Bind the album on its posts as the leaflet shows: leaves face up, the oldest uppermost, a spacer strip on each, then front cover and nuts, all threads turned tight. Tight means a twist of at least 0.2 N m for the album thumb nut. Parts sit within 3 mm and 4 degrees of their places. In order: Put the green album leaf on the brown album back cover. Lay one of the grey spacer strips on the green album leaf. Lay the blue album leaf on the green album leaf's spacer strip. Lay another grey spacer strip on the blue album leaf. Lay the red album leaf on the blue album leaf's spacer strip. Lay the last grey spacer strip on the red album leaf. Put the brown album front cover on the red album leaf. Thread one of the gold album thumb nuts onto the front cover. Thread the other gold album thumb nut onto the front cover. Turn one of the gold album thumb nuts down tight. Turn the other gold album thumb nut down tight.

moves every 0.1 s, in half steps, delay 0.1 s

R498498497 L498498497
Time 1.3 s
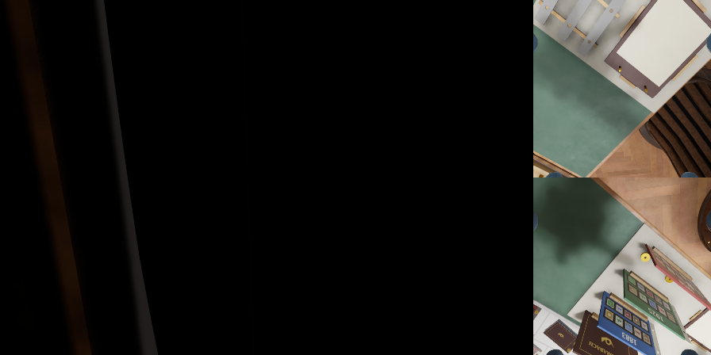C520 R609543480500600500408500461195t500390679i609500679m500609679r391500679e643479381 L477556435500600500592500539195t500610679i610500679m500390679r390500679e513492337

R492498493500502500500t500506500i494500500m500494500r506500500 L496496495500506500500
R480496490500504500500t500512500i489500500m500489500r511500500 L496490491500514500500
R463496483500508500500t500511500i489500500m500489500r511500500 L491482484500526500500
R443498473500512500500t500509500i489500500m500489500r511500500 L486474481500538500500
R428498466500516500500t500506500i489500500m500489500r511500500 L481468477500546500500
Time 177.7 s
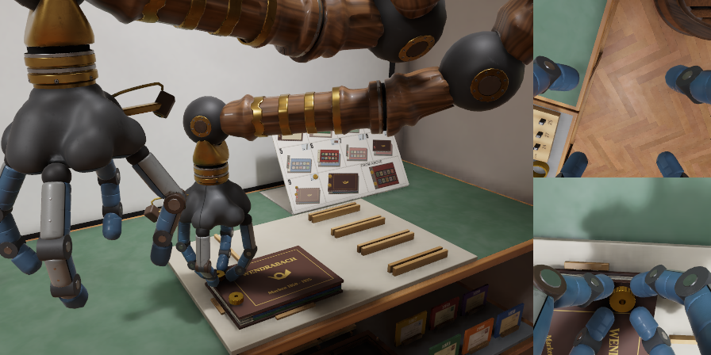C520 R475611433500600500504500600031t500475678i526499679m500525678r474500678e575519412 L453558356500600500600500507113t500567679i566500679m500434679r434500679e544501404

R504498499500400500500t500498500i501501500m500502501e498490524
R503498500500402500500t500499500
R503498500500402500500
R502498499500402500500
R503498500500402500500
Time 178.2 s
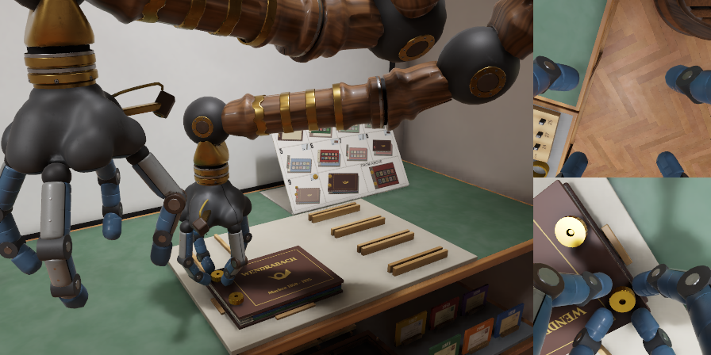C520 R475611433500600501421499561034t500473678i527500679m500527679r473500679e576517417 L453558356500600500600500507113t500567679i566500679m500434679r434500679e544501404

R503498498497402500500
R503498500499400498500
R503498500500400500500
R502498499500402500500e496486525
R502498499500402500500
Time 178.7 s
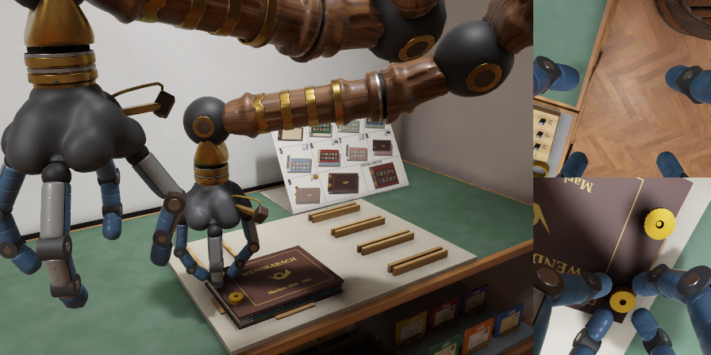C520 R475611433500600500404500472034t500473678i527500679m500527679r473500679e576515422 L453558356500600500600500507113t500567679i566500679m500434679r434500679e544501404

R503496500500402500500
R504498499498402501500
R503498498498402501500
R503496500500400500500
R503496500500400500500
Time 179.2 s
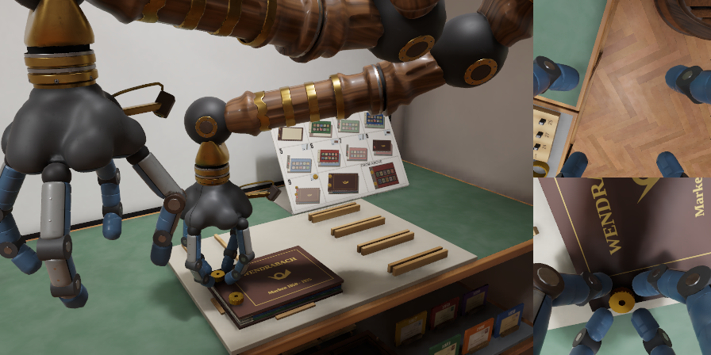C520 R475611433500600500476500403034t500473678i527500679m500527679r473500679e576513428 L453558356500600500600500507113t500567679i566500679m500434679r434500679e544501404

R502498499500402500500e489478523
R502498499500402500500
R503498500500402500500
R503498500500402500500
R503498498500402500500
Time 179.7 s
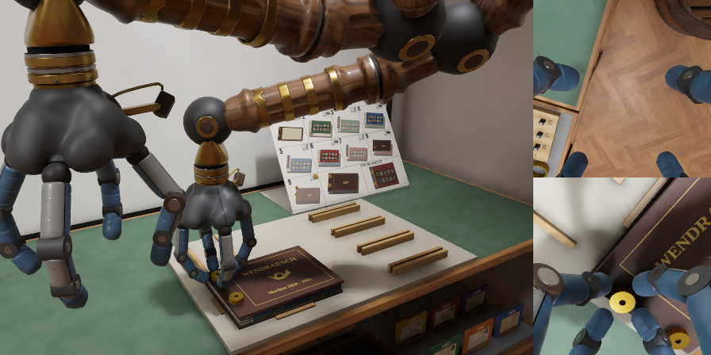C520 R475611433500600500557500418034t500473678i527500679m500527679r473500679e574508433 L453558356500600500600500507113t500567679i566500679m500434679r434500679e544501404

R503498498500400500500t500503500i496500500m500496500r504500500
R502498499498400501500t500504500m500495500
R503500500499412498500i495500500m500495500r504500500
R503500500500448500500t500504501i495500500m500495500r505500500
R502500499t500504500i495500500m500496500
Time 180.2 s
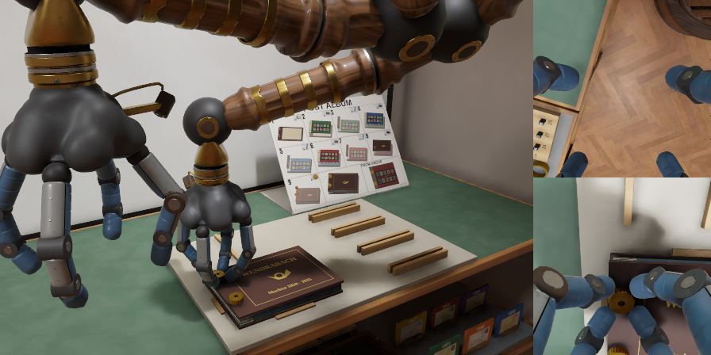C520 R475611433500600500599500484025t500477679i522500679m500522679r478500679e573505436 L453558356500600500600500507113t500567679i566500679m500434679r434500679e544501404

Rt500502500i499500500m500499500r501500500
Rt500504497i493500496m500492496r507500496
Rt500509494i485500491m500484491r515500491
Rt500513493i480500488m500479488r520500488
R502496499500510500500t500513493i479500488m500479487r521500488
R502496499500546500500m500479487e498502497
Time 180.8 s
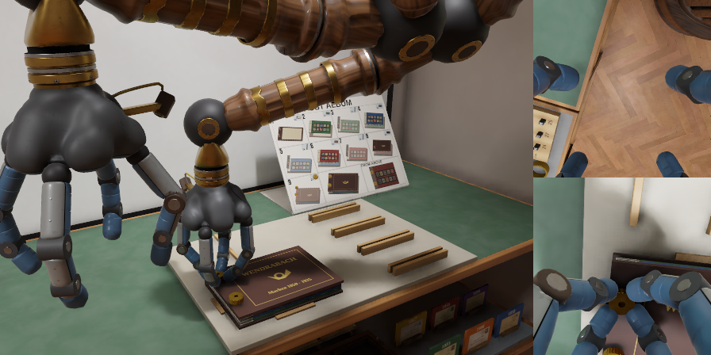C520 R475612433500600500599500483018t500481677i519500677m500519678r481500677e573505436 L453558356500600500600500507113t500567679i566500679m500434679r434500679e544501404

R502498499500582500500
R503498500500598500500
R503498500500600500500i480502488m498479488r519498489
R503498500500598500500
R503498500500598500500
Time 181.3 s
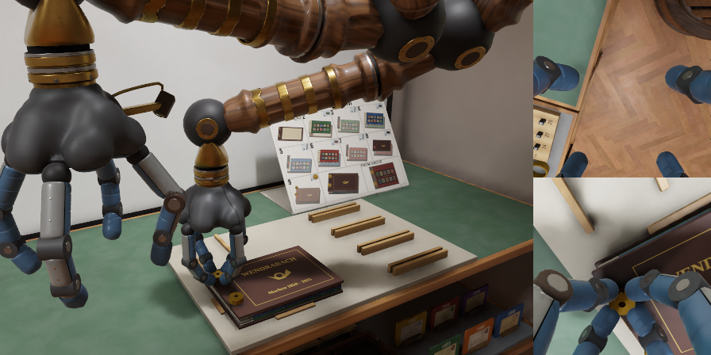C520 R475612433500600499557499418018t500481677i519499677m501518678r481501677e574509432 L453558356500600500600500507113t500567679i566500679m500434679r434500679e544501404

R503498500502600499500
R503498500502600499500e498506484
R502498499501598502500
R503498500501598502500i480503488m497479487r519497489
R503498500500598500500
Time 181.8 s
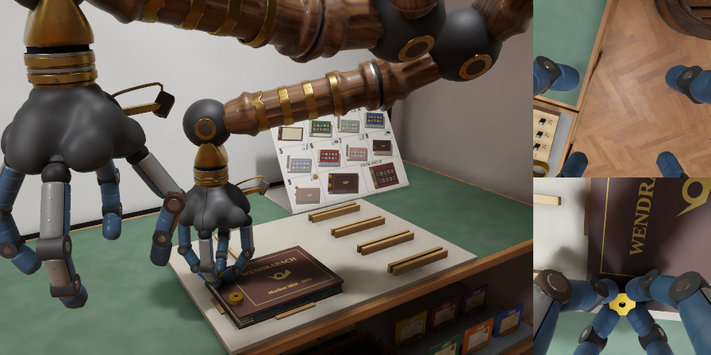C520 R475612433500600500458500409018t500481677i519499677m501519678r482501677e575513427 L453558356500600500600500507113t500567679i566500679m500434679r434500679e544501404

R503498500500600500500
R503498500502600499500
R503498500502598499500
R503498500500598500500e496504488
R503498500501600502500
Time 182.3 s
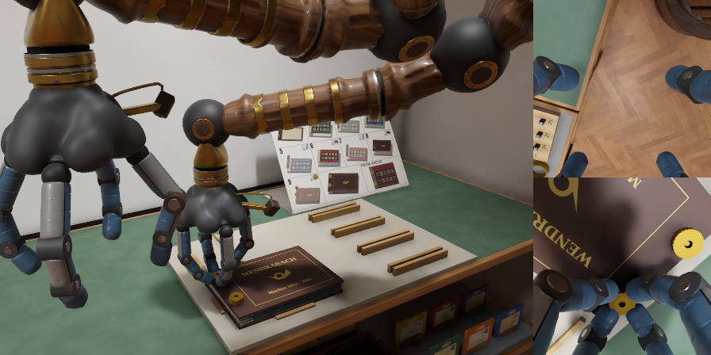C520 R475612433500600500404500472018t500481677i519500677m501518678r482500677e575515422 L453558356500600500600500507113t500567679i566500679m500434679r434500679e544501404

R503498500501600502500
R503498500500598500500
R503498500500598500500
R503498500500598500500
R503498500500600500500m496480488r519497489
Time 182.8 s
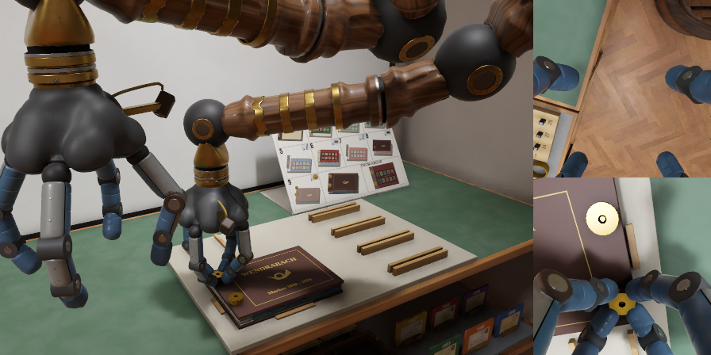C520 R475612433500600499421500562018t500481677i519500677m501518678r482500677e575518417 L453558356500600500600500507113t500567679i566500679m500434679r434500679e544501404

R504498499502600499500
R503498498502598499500
R503498498501598502500e496500491
R503498498501598502500
R504498499500598500500
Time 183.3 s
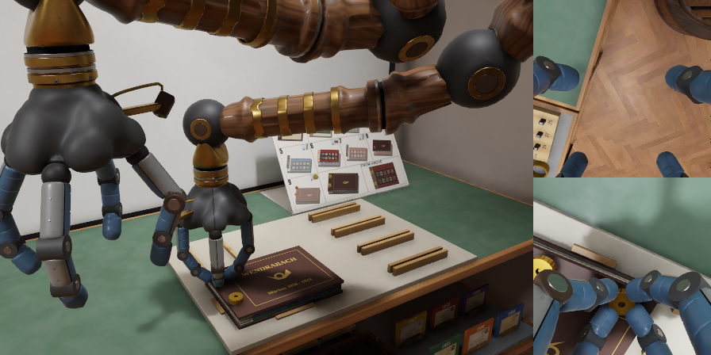C520 R475612433500600500504500600018t500481677i519500677m500518677r481500677e575519413 L453558356501600500600499507113t500567679i566500679m500434679r434500679e544501404

R504498499500600500500
R503498498502600499500
R503498498502598499500t500506497i490502495m499490495r510499495
R502498499501598502500t500499500i499500500m500499500r501500500
R502496499501584502500i501500500m500501500r499500500
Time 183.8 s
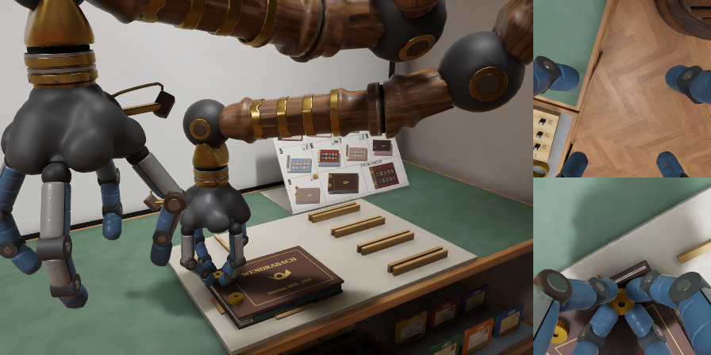C520 R475612433500600500588500547019t500480678i519500678m500519678r480500678e574520408 L453558356500600500600500507113t500567679i566500679m500434679r434500679e544501404

R502492499500546500500t500499500i502500500m499502500r499500500
R502490499500498500500t500499499i502501499m499502499r498499499
R502492499500446500500t500498499i502501499m500502499r497500499
R503496500500412500500t500496500i503500500m500503500r497500500
R503498500501402502500t500498500e501496524
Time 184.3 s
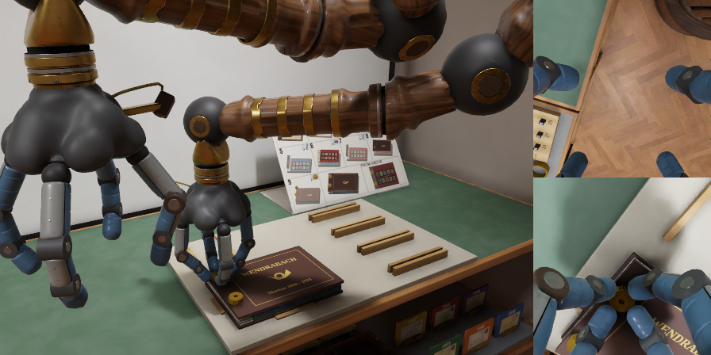C520 R475611433500600500585500553024t500478677i522500677m500521677r478500677e574520408 L453558356501600500600499507113t500567679i566500679m500434679r434500679e544501404

R502498499501400502500t500498501i503500501m500504501r497500501
R502498499500400500500t500498501i503500501r497500501
R502498499499402498500m500503501
R504498499499402498500t500498501i502500501r498500501
R504498499498402501500
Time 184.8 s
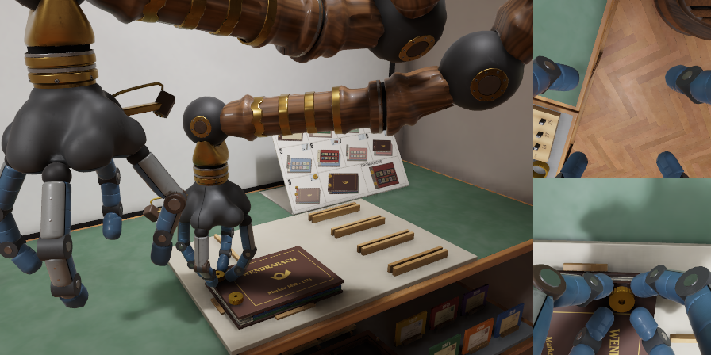C520 R475611433500600500497500600032t500474678i526500679m500526679r474500679e575519413 L453558356500600500600500507113t500567679i566500679m500434679r434500679e544501404

R503498500498402501500i501500500m500501500
R503498500500400500500
R501496502500400500500m500501500
R502498499500402500500e496488525
R503498500500402500500
